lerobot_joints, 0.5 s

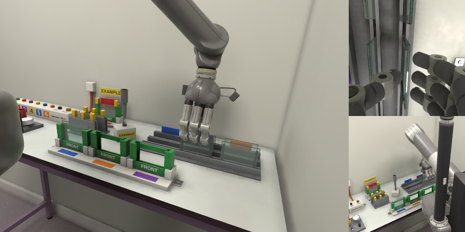R joints -30 55 -47 96 25 66 112, 609 -33 87, -11 -3 -99, -95 -29 12, 13, tips 0 -20 176, 30 17 178, 0 17 178, -30 17 178. Torso joints 820. Camera 98 -325 328, 76 58 -30, 62 -78 7
{"j1.pos": -30.5, "j2.pos": 55.3, "j3.pos": -46.8, "j4.pos": 95.7, "j5.pos": 25.4, "j6.pos": 66.2, "j7.pos": 112.1, "grip.pos": 9, "thumb_x.pos": 0.0, "thumb_y.pos": -19.5, "thumb_z.pos": 175.8, "index_x.pos": 30.3, "index_y.pos": 16.7, "index_z.pos": 177.9, "middle_x.pos": 0.0, "middle_y.pos": 17.0, "middle_z.pos": 177.9, "ring_x.pos": -30.3, "ring_y.pos": 17.0, "ring_z.pos": 177.9, "t1.pos": 819.9}

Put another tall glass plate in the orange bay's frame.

{"j1.pos": -30.4, "j2.pos": 55.6, "j3.pos": -46.6, "j4.pos": 95.8, "j5.pos": 25.9, "j6.pos": 65.6, "j7.pos": 112.1, "grip.pos": 3, "thumb_x.pos": 0.0, "thumb_y.pos": -14.5, "thumb_z.pos": 175.8, "index_x.pos": 30.3, "index_y.pos": 11.7, "index_z.pos": 177.9, "middle_x.pos": 0.0, "middle_y.pos": 12.0, "middle_z.pos": 177.9, "ring_x.pos": -30.3, "ring_y.pos": 13.0, "ring_z.pos": 177.8, "t1.pos": 819.9}
